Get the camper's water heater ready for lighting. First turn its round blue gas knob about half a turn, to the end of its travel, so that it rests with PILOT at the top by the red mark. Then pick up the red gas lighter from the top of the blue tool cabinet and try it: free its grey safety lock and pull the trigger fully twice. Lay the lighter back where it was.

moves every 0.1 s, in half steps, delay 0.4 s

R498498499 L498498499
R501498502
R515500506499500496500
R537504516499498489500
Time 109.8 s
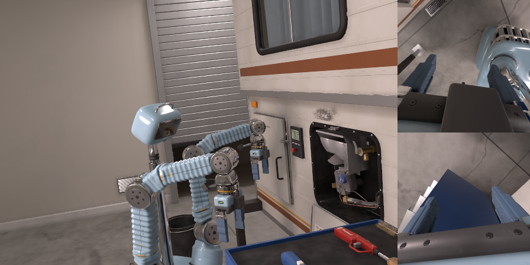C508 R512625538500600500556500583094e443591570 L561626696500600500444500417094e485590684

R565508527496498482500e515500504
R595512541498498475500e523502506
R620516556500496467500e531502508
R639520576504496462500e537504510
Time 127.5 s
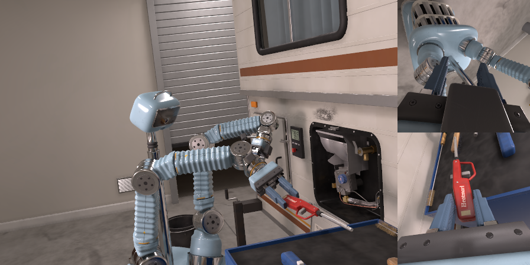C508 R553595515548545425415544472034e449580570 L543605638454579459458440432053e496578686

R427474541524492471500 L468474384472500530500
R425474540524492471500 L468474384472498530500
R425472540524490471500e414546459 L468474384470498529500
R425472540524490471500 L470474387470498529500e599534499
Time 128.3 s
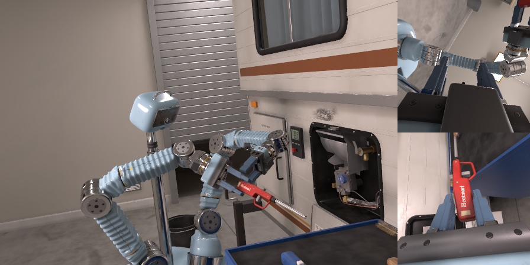C508 R525587530573541446442579482034e407589556 L531597595431539439486410459053e519583691

R455482523515494483500 L473474388472498530500
R476488514509496490500 L475476390472498530500
R490490508 L476476394472498528500
R497494503 L480480412477498523500
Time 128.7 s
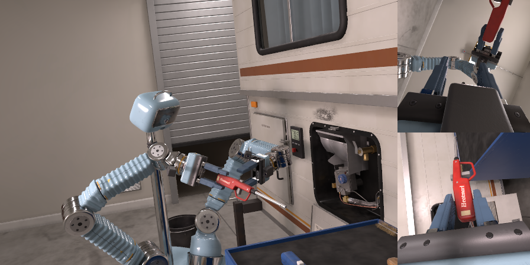C508 R510582539585532458462592494034e392600550 L524592570425509435507403479053e540592685

L486484436483498516500
L491490463489498510500
hold
hold
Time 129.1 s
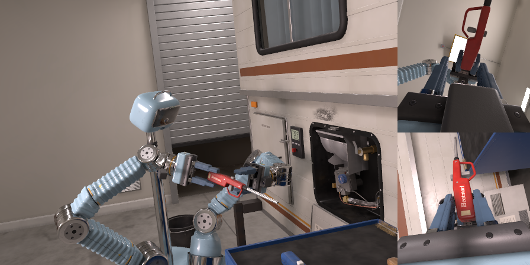C508 R505580541588529462468595498034e387605548 L519587548425483436526403496053e555603668

hold
hold
hold
R501496504 L499496504
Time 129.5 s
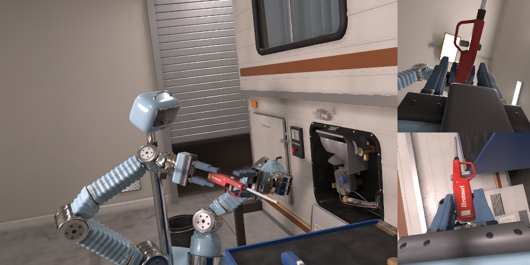C508 R505580541588529462468595498034e387605548 L517586541427474437532405502053e559609658

R500496506 L499494504
hold
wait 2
L493494496
L483492487
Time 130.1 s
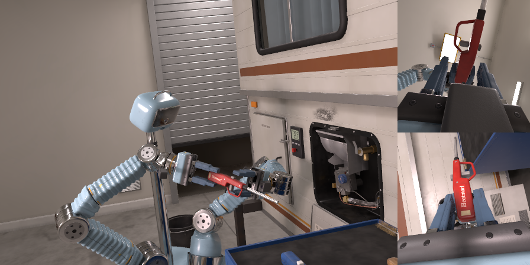C508 R505580542588529462468595498034e387604549 L517586542427474437532405502053e559609658

L473490478502500501500
L470488473
L476488473
L488492474
L502498476
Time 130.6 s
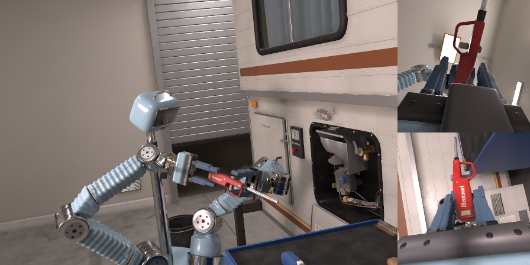C508 R505580542588529462468595498034e387604549 L515585540427474437532405502053e559609657

L512502478
L517502482
L516502486499498502500
hold
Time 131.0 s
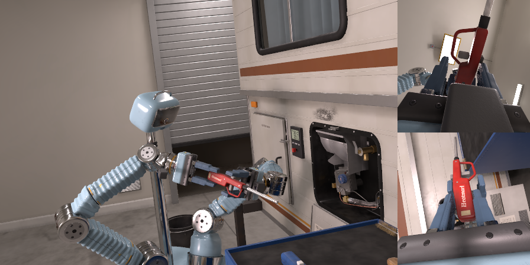C508 R505580542588529462468595498034e387604549 L511584534427475437532405501053e557609651

hold
L507498498502498501460
L507498498502498501460
L509498498501496502460
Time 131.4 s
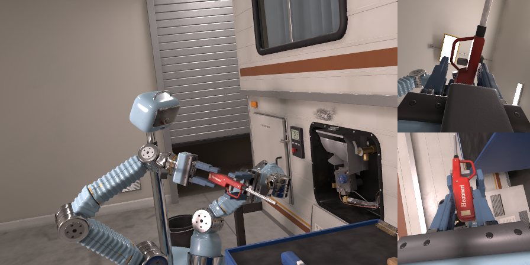C508 R506580541587529461468595498034e387604549 L513584531426474437532405502053e556610647

L507498498503496503490
L507498498503496503490
L507498498501498502490
hold
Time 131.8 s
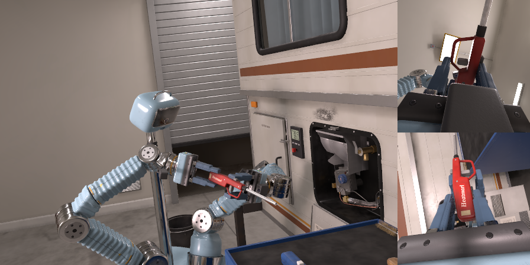C508 R506580541588529461468595498034e388604549 L513584531426474438531405503047e557611646

hold
hold
hold
hold
